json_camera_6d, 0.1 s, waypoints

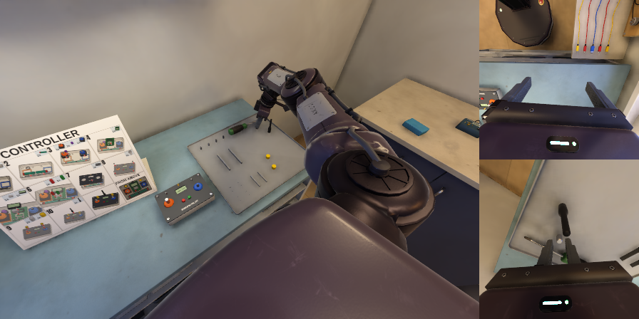R 89 -176 920, -23 56 80, -24 76 -60, 24. L -398 320 278, 0 62 78, -85 41 -33, 110. Base. Head -46 52. Camera 650, 0 -62 -79
{"right": {"position": [0.089, -0.176, 0.920], "rotation": [0.941, 0.336, 0.042, -0.244, 0.760, -0.603], "gripper": 0.024}, "left": {"position": [-0.398, 0.320, 0.278], "rotation": [0.527, 0.665, -0.528, -0.850, 0.412, -0.329], "gripper": 0.110}, "base": [0.000, 0.000, 0.000], "head": [-0.800, 0.900]}

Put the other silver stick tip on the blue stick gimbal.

{"right": {"position": [0.090, -0.172, 0.925], "rotation": [0.943, 0.331, 0.044, -0.238, 0.761, -0.604], "gripper": 0.024}, "left": {"position": [-0.398, 0.320, 0.278], "rotation": [0.527, 0.666, -0.528, -0.850, 0.413, -0.328], "gripper": 0.110}, "base": [0.000, 0.000, 0.000], "head": [-0.800, 0.900]}
